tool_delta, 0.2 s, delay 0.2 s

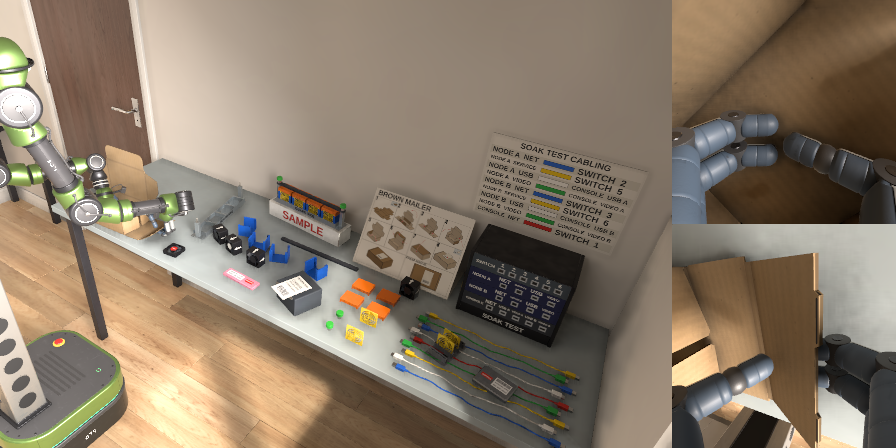R -631 1120 1633, -34 92 17, 83 38 -42, 15, tips 0 -17 129, 12 15 131, -12 15 131. L -843 1144 1755, 18 97 19, 28 13 -95, 3, tips 0 8 124, 12 -13 130, -12 -11 126. Base. Camera 1143, 4 54 84, 100 -7 0

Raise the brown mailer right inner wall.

R501496499500500500491t500506501i500499500m500494500 L495502508500500500507t500506505i500499500m500499504
